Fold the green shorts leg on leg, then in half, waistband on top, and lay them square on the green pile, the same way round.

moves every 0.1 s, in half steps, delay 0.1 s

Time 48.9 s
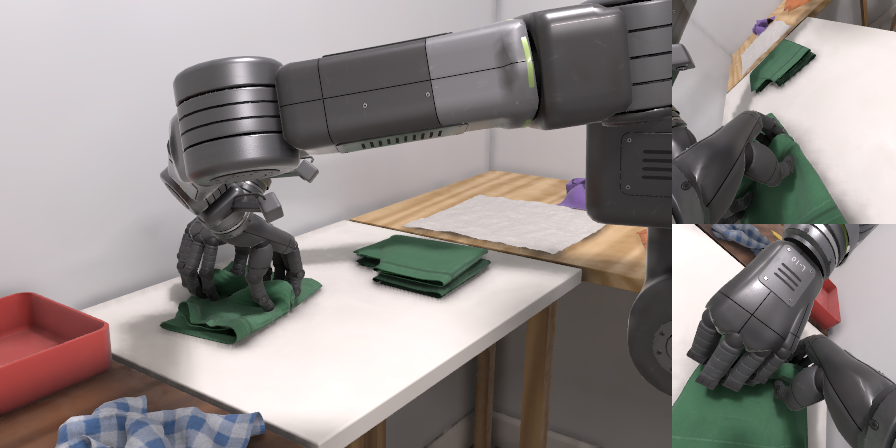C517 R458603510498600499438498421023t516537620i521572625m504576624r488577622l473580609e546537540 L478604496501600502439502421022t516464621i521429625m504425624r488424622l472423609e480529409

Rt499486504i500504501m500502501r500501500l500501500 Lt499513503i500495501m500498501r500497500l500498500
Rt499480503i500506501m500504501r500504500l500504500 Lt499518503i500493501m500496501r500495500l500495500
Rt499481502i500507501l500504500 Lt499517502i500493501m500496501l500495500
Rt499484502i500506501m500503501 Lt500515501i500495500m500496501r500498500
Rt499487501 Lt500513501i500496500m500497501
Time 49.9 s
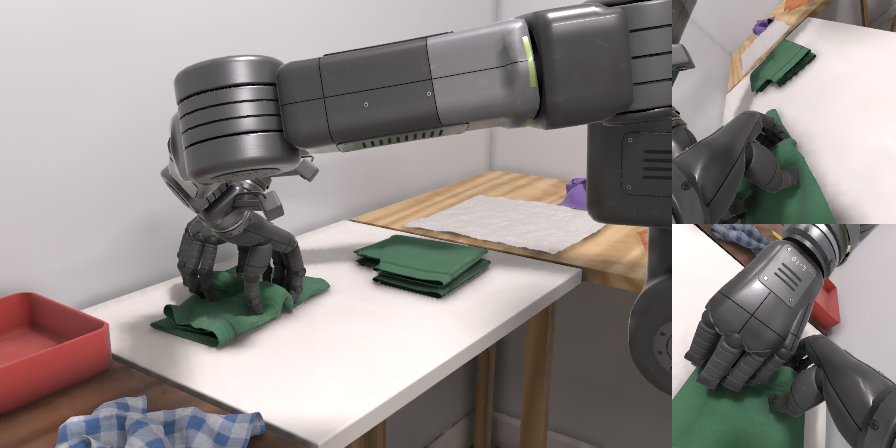C517 R458603510498600499438498421047t515516625i521578625m504577625r488575622l472577609e546537539 L478603496501600502439502421046t514484624i521423625m504423626r488425622l472423609e480529409

Rt502523494i500488498m500493499l500498500 Lt502477494i500511498m500507498r500503500l501502500
Rt501513497i500492499m500495500r500497500l500497500 Lt502488497m500506500r500504500l501504500
Rt500501501i500497500r500495500l500495500 Lt500499501i500502500r500505500l500505500
R504504502t499496503m500498501r500494500l500495500 L502504498t500504502i500500501r500504500l500505500
R504506502t499494503i500499501l500495500 L502506498t500505502r500504500
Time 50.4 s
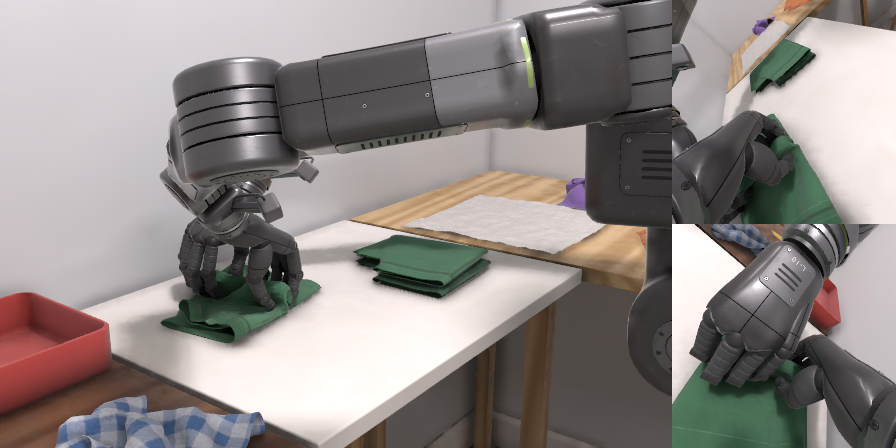C517 R458604510498600499438498421014t517539620i521566624m504569624r488569622l472571609e546537540 L477604496501600502439502421015t516462621i521434624m504431624r488431622l473430609e480529409

Rt499494502r500497500 Lt500505502m500501501r500504500l500503500
Ri500500501m500499500 Lt499505502i500499501
Rt499494501i500502500m500500501r500501500l500501500 Lt499506502i500498501m500500501r500499500l500499500
Rt499491502i500504501m500502501r500505500l500505500 Lt499510502i500496501m500497501r500495500l500495500
Rt499489502i500506501m500503500r500507500l500507500 Lt499511502i500495501m500496501r500493499l500493500
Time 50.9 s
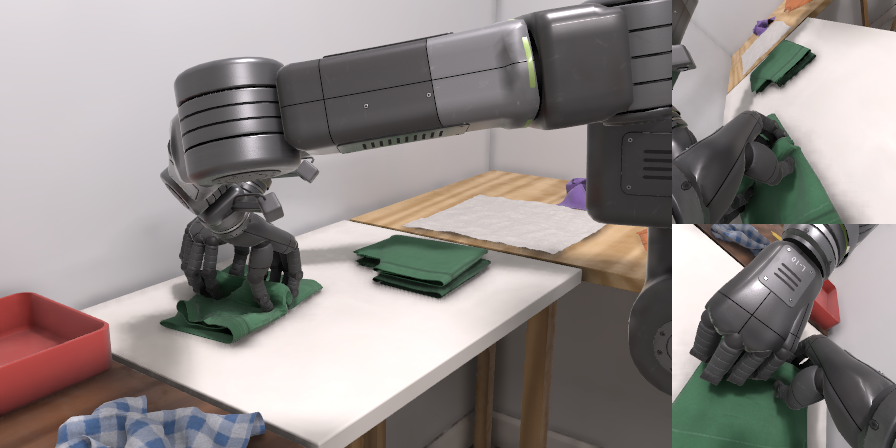C517 R458603510498600498438497421019t515533623i521566625m504568625r488565622l472567609e546537539 L478604496501600502439503421019t515466623i521434625m504432624r488434622l472433609e480529409

Rt500489502m500503500l500506500 Lt500511502i500495501m500496501
Rt500489501i500505500m500503500 Lt500511501i500496500m500496501r500497500
Rt500489501i500505500 Lt500511501i500496500l500499500
R504506502t500490501m500502500 Lt500511501
Rt500496501i501500500m500499500r500499500l500498500 L502506496t500504501i500501500m500500501r500502500l500501500
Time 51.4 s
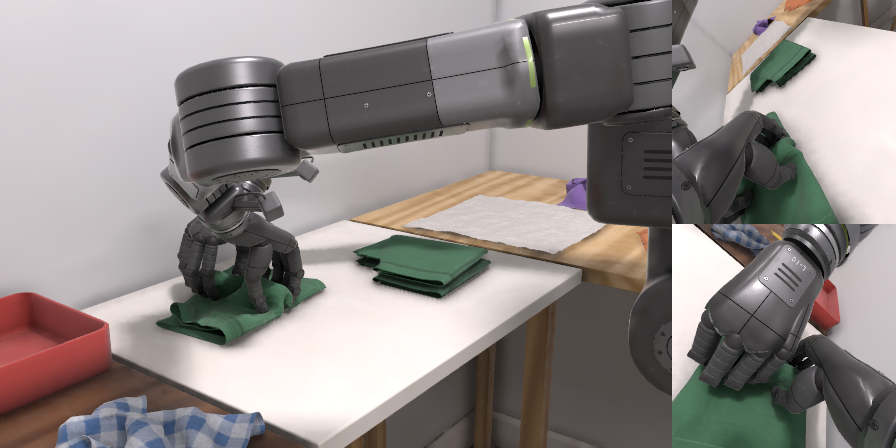C517 R458603510498600498438498421032t515524623i521571625m504572625r488571622l472574609e546537539 L478603496501600502439502421032t515475623i521428625m504429625r488428622l472426609e480529409

Rt501505500i500497500r500495500l500495500 Lt501496500i500503500m500501500r500506500l500505500
Rt501515497i500492499m500496499 Lt502486497i500508498m500503499
R506506503t502524493i499488497m500494498 Lt502478494i500511497m500505498
Rt502521493i500489497m500494498r500498500l501498500 Lt502480494i500510497m500506498r500502500l500502500
Rt501512496i500492498m500495499r500498500l501497500 Lt502487496i500508499m500505500r500502500l500503500
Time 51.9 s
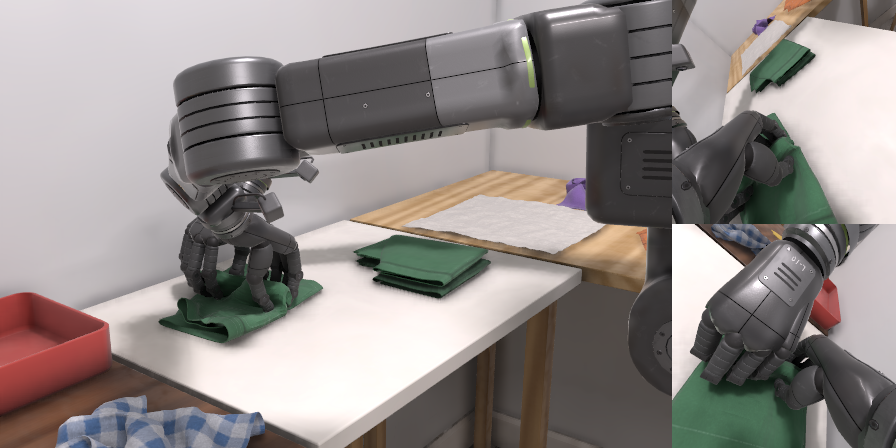C517 R458604510498600499438498421011t516540620i520564624m504567623r488567622l472569609e546537540 L478604496501600502439502421012t516462620i521436623m504433623r488434622l472431609e480529409

Rt500504499i500495499m500497500r500497500l500497500 L502504498t501493498i500506499r500503500
Rt500499501i500496500m500498501l500497500 Lt501497500i499504500r500503500l500503500
R504506502t499497502i500498500m500499501r500497500l500497500 Lt500500501i499502500r500503500l500503500
Rt499495503i500499501 Lt500502501i500501500r500503500l500503500
Rt499495502r500498500l500498500 L500508498t500502501m500501501
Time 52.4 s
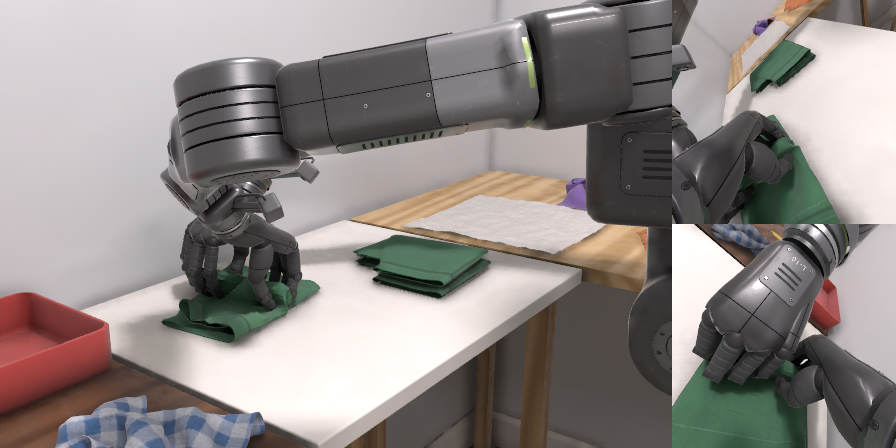C517 R458604510498600498438497421009t516540621i521563624m504564624r488563622l473564609e546537540 L478604496501600502439503421010t515462622i521437624m504436624r488437622l472436610e480529409

Rt499495502i500501501m500500501r500500499l500501500 Lt500504501i500500501m500500501r500501500l501500500
Rt499492503r500503500l500503500 Lt499508502i500499501r500497500l500497500
Rt499497501m500501500r500499500l500499500 Lt500503502m500499501r500501500l500501500
Rt500503500i500498500m500499500r500497500l500497500 L500508496t500496500i500501500m500500501
R504506504t500502500 Lt501492498i500503499m500502500
Rt500503500 Lt501491497i500505498m500503499r500502499l500502500
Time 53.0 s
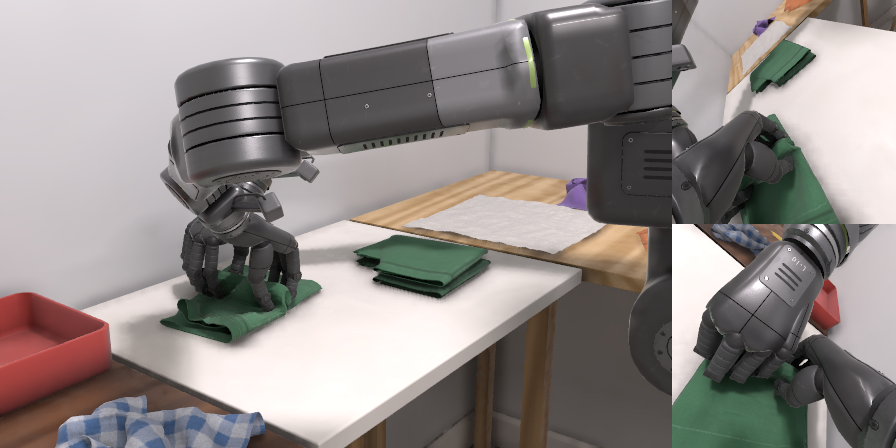C517 R458603510498600498438497421012t516537623i521562625m504564625r488561622l472563609e546537539 L478603496501600502439503421012t515464623i521438625m504436625r488438622l472437610e480529409

Rt501508497i500495498m500497499r500499500l500498500 L502506498t501490497i500506498m500504499r500502499
Rt501512496i500492498m500496499r500499500 Lt501488496i500507498
Rt502517493i500489497m500494498 Lt502483493i499510497m500505499
Rt502517493r500499500 Lt502483493r500502500
Rt502517493i499488496m500495499r500498500l500499500 Lt502483493i499511497
Lm500505499l500501500
Rl500499500 L500508496t503482493r500502500
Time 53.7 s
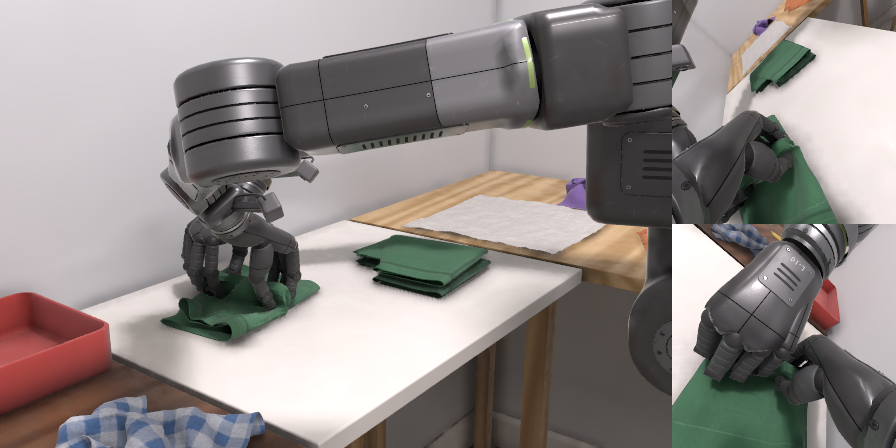C517 R458603510498600498438497421004t516542622i520561625m504561624r488558622l472560609e546537540 L478604496502600502439503421007t515460622i520439625m504438624r487440622l472439610e480529409

Rt502517492i500487496m501495498r500499500l500499500 Li500512496m500506498r500503500l500501500
hold
Rr500499500 L502506498l500501500
Rt502518492r500499500l500499500 Lt502481492
L502508496
Rm500494498r500499500
hold
Lm501506498
L502506498
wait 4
R506502503 L502502496
R506496503 L502498496
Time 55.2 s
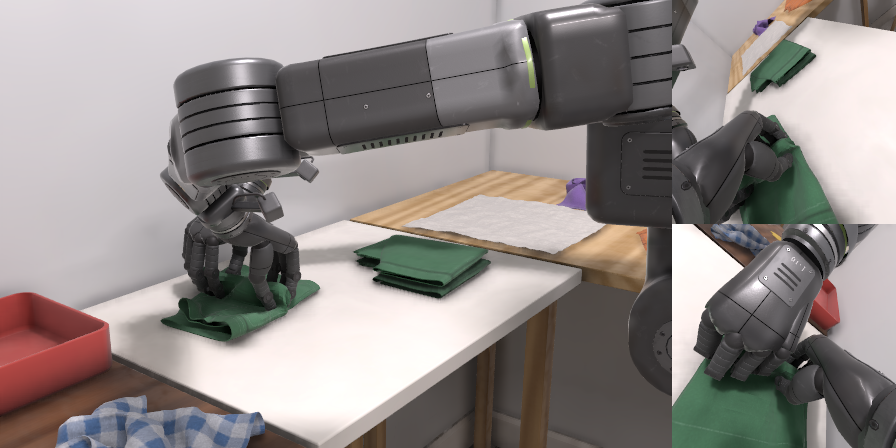C517 R458603510498600498438497422004t516542622i521561625m504560624r487556622l472558609e546537540 L478604496501600502439503421006t515460622i521439625m504439624r487441622l472441610e480529409

R504490502 L502492498l501501500
R504484502i499487495 L502486498i499513496
R504478500 L504480498498502502500r500503499
R504476498 L504476498
R504474500500500498500 L504474500m500506498
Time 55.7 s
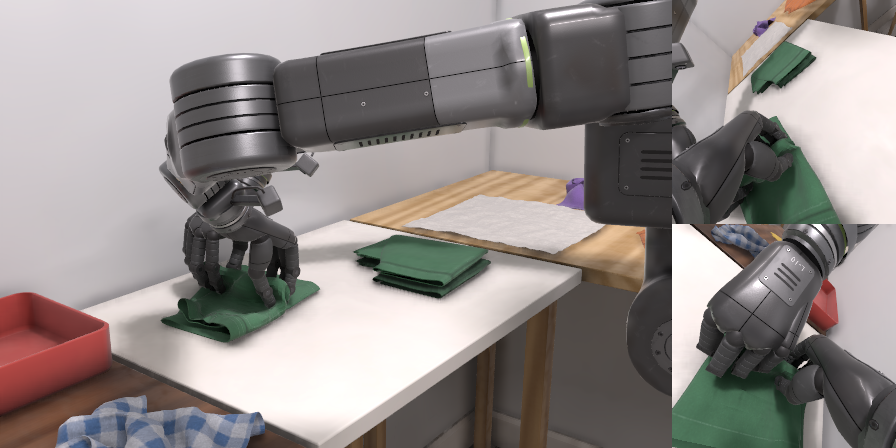C517 R458601510499600499438498421004t516541622i521560625m504560624r487556622l472558609e546535542 L478601495501600501438502421006t515460622i521439625m504439624r487441622l473441610e480528408

R504472500 L504472500
R504470500 L504470500i500513495m500506498
R504470500 L502470500t503480492l500501500
R504470500502500500500 L502470500
R504470498 L504470500498500502500e498478500
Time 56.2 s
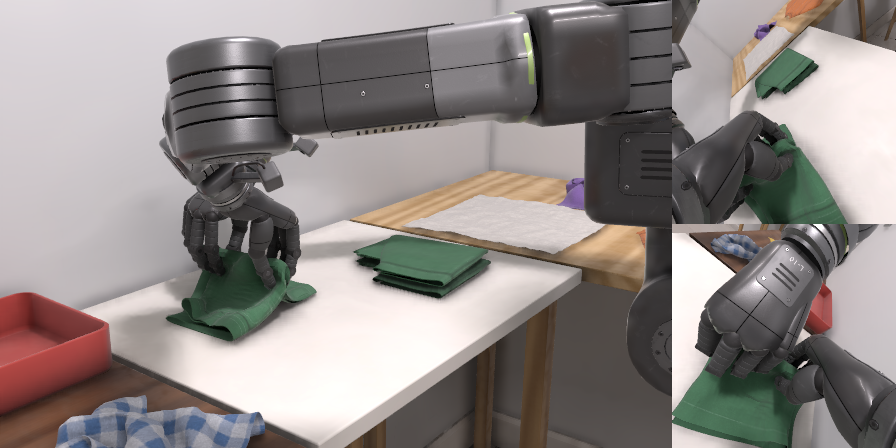C517 R459594510499600499438499421004t516541622i521560625m504560624r487556622l472558609e547531544 L478594495501600501438501422006t515460623i521439625m504439625r487442622l473442610e480524407

R504470498 L504470500i499514495r501503499e498478502
R504470500 L504470500t502480491m500507498e500482498
R504470500 L504470500
R502470500500500498500 L504472500
R504474500 L504474500
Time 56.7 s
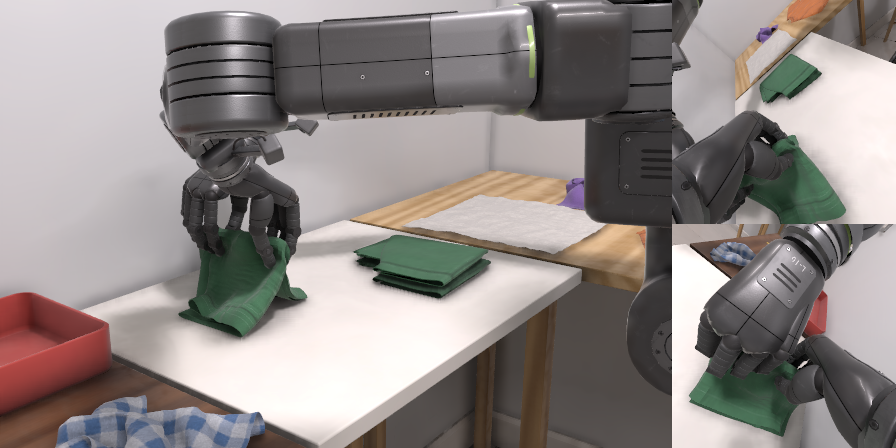C517 R459586510499600500438500421004t516541622i521560625m504560624r487556622l472558609e547526546 L478586495500600500438500422006t516460623i521439625m504440625r488443622l473442610e479519406

R502476498 L502476500l500501500
R504478500 L502478500
R504480500 L504480500
R504484500 L504482502
R502488500 L504488500
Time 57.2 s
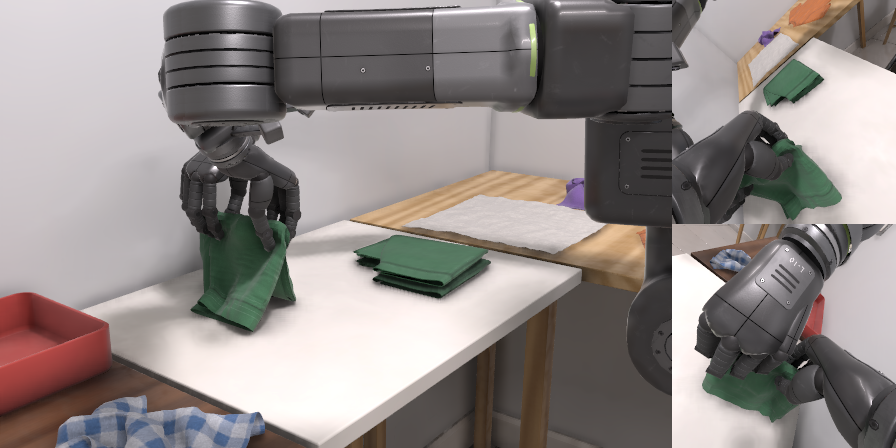C517 R459581510500600500438500421004t516541622i521560625m504560624r487556622l472558609e547523546 L478581495500600500438500422006t516460623i521439625m504440625r488443622l473443610e479517405

R502492500 L502492500
L502496500t502479491
hold
L504498500498500502500
Lm501507497
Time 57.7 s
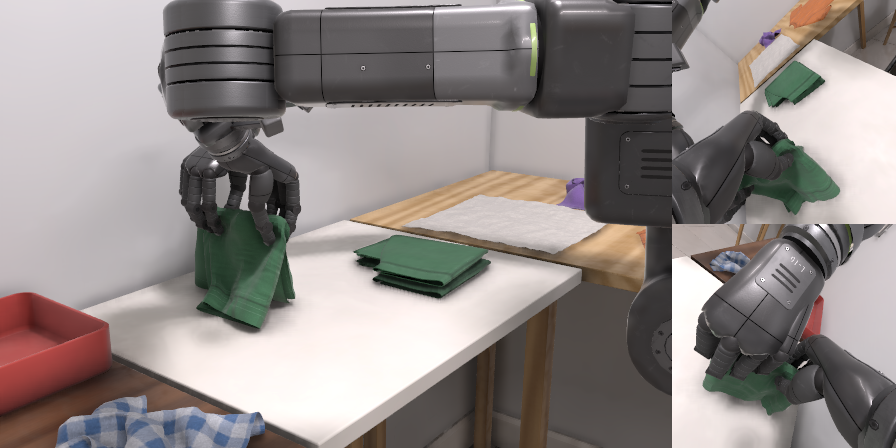C517 R459579510501600500438500421004t516541622i521560625m504560624r487556622l472558609e547522546 L478579495500600500438500422006t516460623i521439625m504440625r488443622l473443610e479516405

hold
hold
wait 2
R504490500 L502492500
R504484500 L504484500
R504478500 L504478500
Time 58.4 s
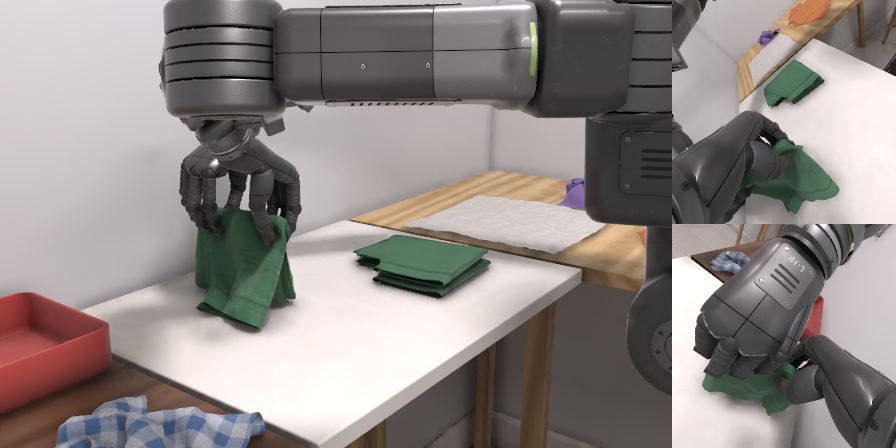C517 R459579510501600500438500421004t516541622i521560625m504560624r487556622l472558609e547522546 L478579495500600499438499422006t516460623i521439625m504440625r488443622l473443610e479516405

R504476500 L504478500
R506474501 L504476500502498500500e500484496
R506474499 L506474499
R508474499502498500500 L508474499
R508472501 L508472499
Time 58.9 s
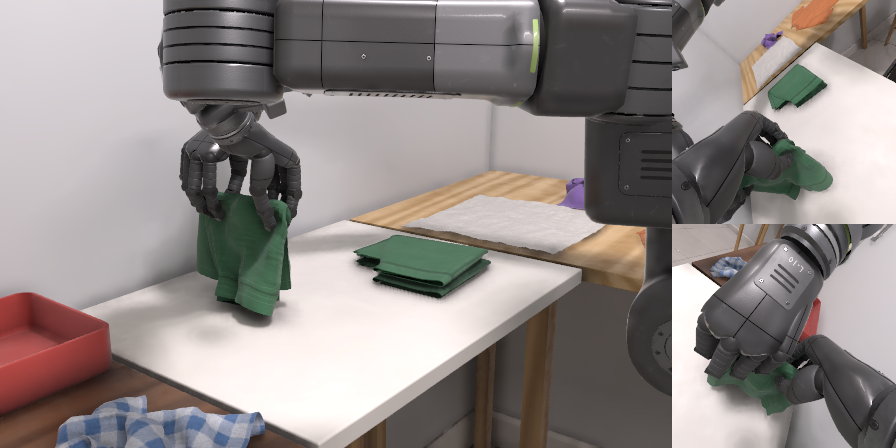C517 R459573510501600500438500421004t516541622i521560625m504560624r487556622l472558609e547519548 L479573495500600500438500421006t516460623i521439625m504440625r488443622l473443610e480512404

R510474501 L508474499
R510474499 L510474499
R510478499 L512478499500498500500
R512480499 L514480498
R514482500 L516484498
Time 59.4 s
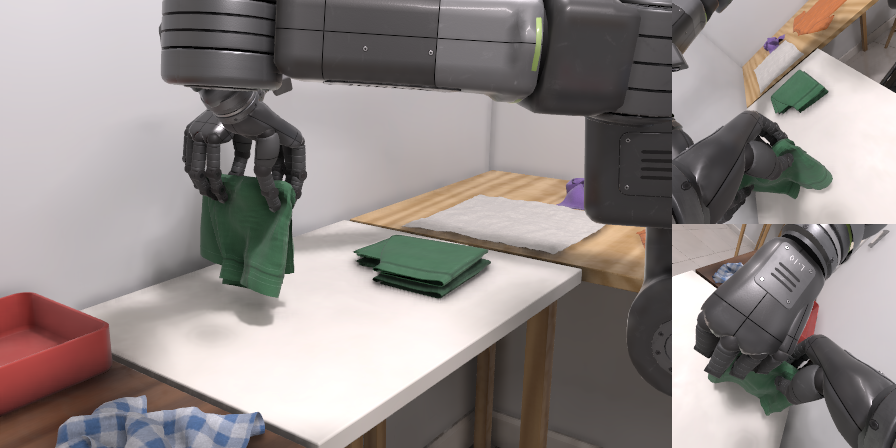C517 R461567509500600501439501421004t516541622i521560625m504560624r487556622l472558609e548515550 L481567495500600500439500421006t516460623i521439625m504440625r488443622l473443610e480509403

R518486498500498502500 L520486498500498500500
R525488497 L527488497
R531488496498498500500 L530488498500498500500
R537488496 L539488496500498500500e503484490
R541490495500498500500 L543490497500498500500
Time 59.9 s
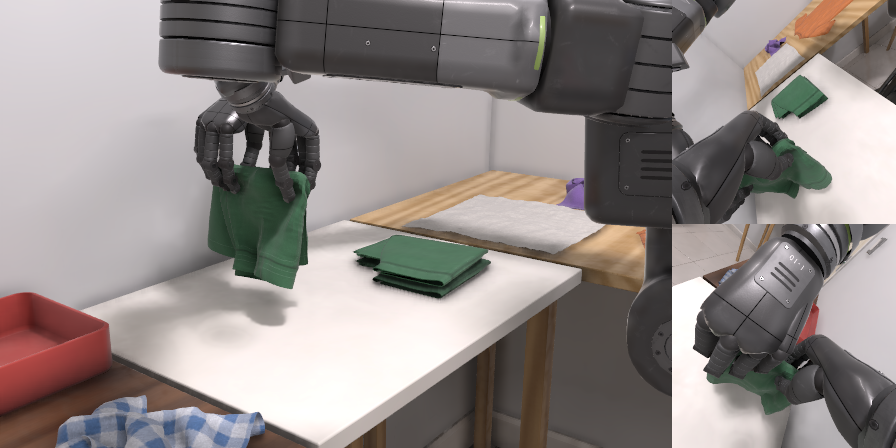C517 R466564508500600501440500420004t516541622i521560625m504560624r487556622l472558609e552513554 L486564494500600500440500420006t516460623i521439625m504440625r488443622l473443610e480507401

R543490495500496500500 L545490497500496500500
R545492497 L545492497
R542492499500498500500 L542494499
R540494499500498500500 L542496501500498500500
R538496500 L540496503
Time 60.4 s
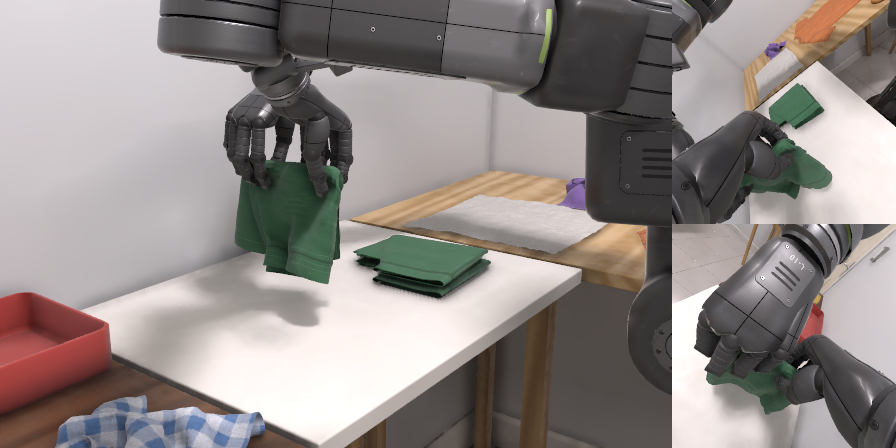C517 R477562507500600501442500419004t516541622i521560625m504560624r487556622l472558609e559510562 L497562493500600500442500419006t515460623i521439625m504440625r488443622l473443610e481504399

R536498502500498500500 L538498502500498500500e501486506
R536500504500496500500 L538500504500498500500
R536500504 L538498506502498500500
R534498504500498500500 L536498506502498500500
R534500506 L536500506500498500500
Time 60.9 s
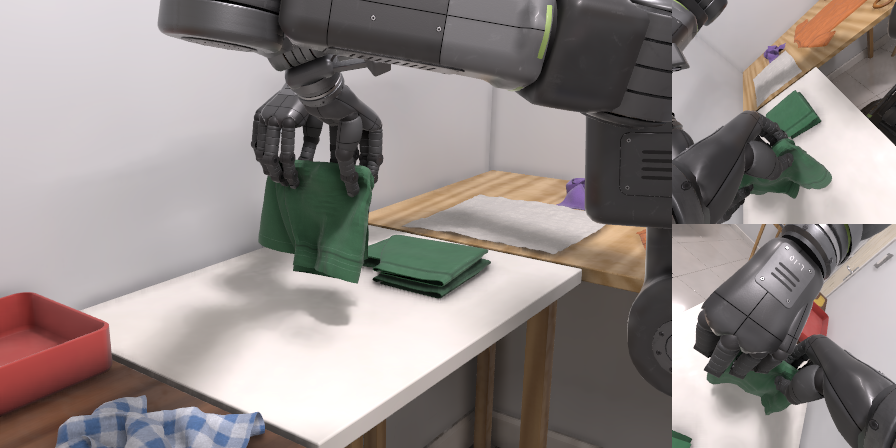C517 R486562508500600500444500417004t516541622i521560625m504560624r487556622l472558609e565509568 L507562494500600500443500418006t515460623i521439625m504440625r488443622l473443610e481501400

R532502506500498498500 L533502508500498500500
R529502507 L531502508500498500500
R527502507500498500500 L529502507500498500500
R527502507 L527502507
R525502507500498500500 L525502507500498500500e502486516
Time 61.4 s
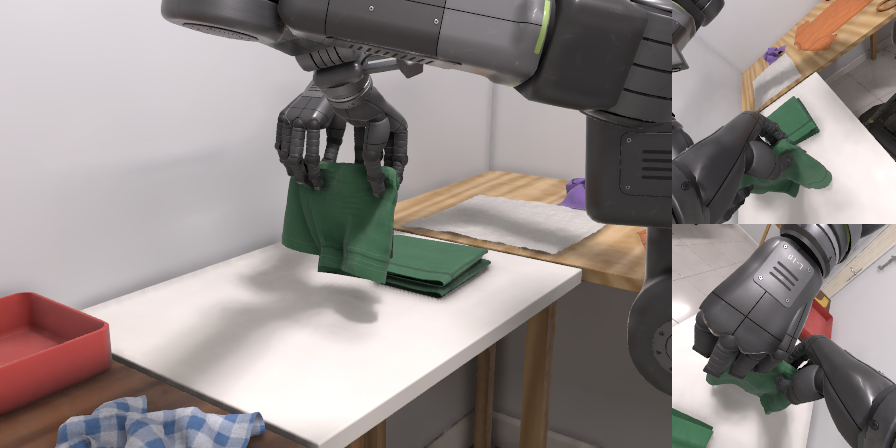C517 R494563509500600501445500417004t517541622i521560625m504560624r487556622l472558609e570509572 L515563496500600500445500417006t515460623i521439625m504440625r488443622l473443610e481499404

R522502505 L523502507
R520502504500498500500 L521502507
R518502504 L518502504
L512500503
R504498500 L504498500500498500500
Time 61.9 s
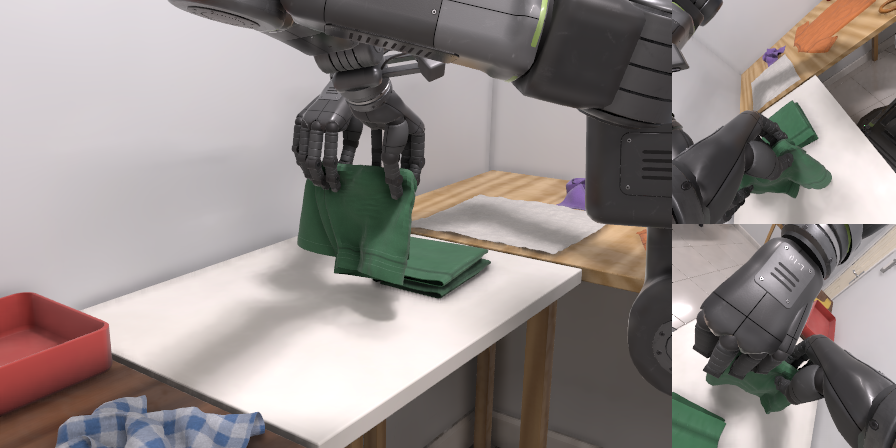C517 R500564511500600501446500416004t517541622i521560625m504560624r487556622l472558609e575509575 L521564498500600500446500416006t515460623i521439625m504440625r488443622l473443610e482497408

hold
hold
L502498498
hold
R500498498
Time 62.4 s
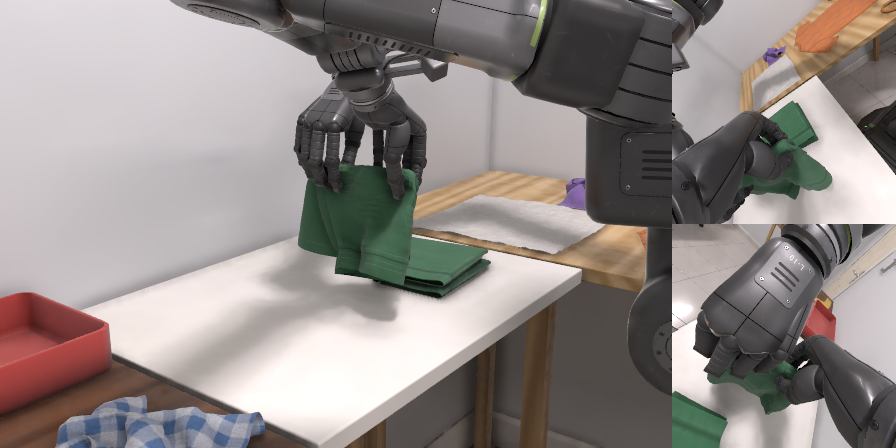C517 R500564511500600500446500416004t517541622i521560625m504560624r487556622l472558609e575509575 L521564498500600500446500416006t515460623i521439625m504440625r488443622l473443610e482496408

hold
hold
hold
hold
hold
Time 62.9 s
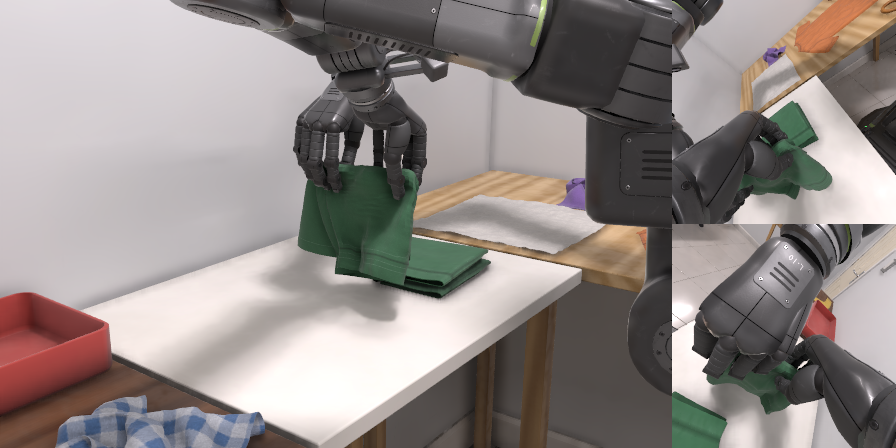C517 R500564511500600500446500416004t517541622i521560625m504560624r487556622l472558609e575509575 L521564498500600500446500416006t515460623i521439625m504440625r488443622l473443610e482496408

hold
hold
hold
hold
hold
